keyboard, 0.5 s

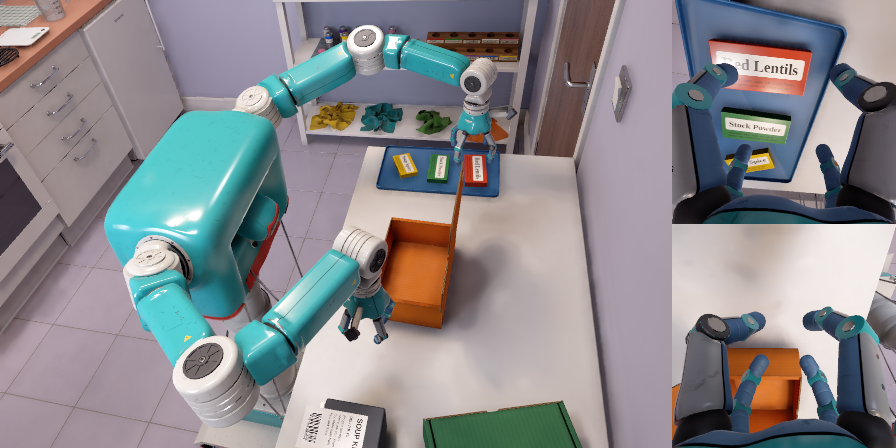R -29 838 554, 0 100 0, -49 0 87, 48, tips 0 -30 123, 31 0 123, 0 31 123, -30 0 123. L 265 871 1096, 0 100 -2, 68 -1 -74, 100, tips 0 57 124, 57 0 124, 0 -57 124, -57 0 124. Base. Camera 973, -8 71 70, 99 11 0

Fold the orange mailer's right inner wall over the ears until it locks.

R> x1 L> d21 f3 w19 i1 e6 z7 thumb 0 2 0 index 2 0 0 middle 0 -2 0 ring -2 0 0
